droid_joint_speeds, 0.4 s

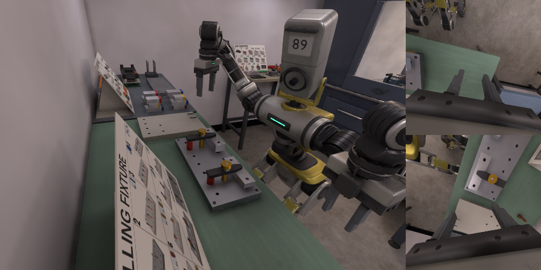R joints 155 40 -117 97 -41 104 111, 341 -192 211, 0 1 -100, 86 50 1, 80. L joints 151 75 -118 107 -66 115 29, 329 376 119, 0 0 -100, 8 100 0, 42. Torso joints 239. Base. Camera 722 474 449, -43 -75 -50, -88 47 6

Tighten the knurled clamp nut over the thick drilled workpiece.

[0.06, 0.16, -0.02, 0.14, -0.03, 0.02, 0.01, 0.27, 0.00, 0.00, 0.00, 0.00, 0.00, 0.00, 0.00, 0.62, 0.000, 0.000, 0.000, 0.000]
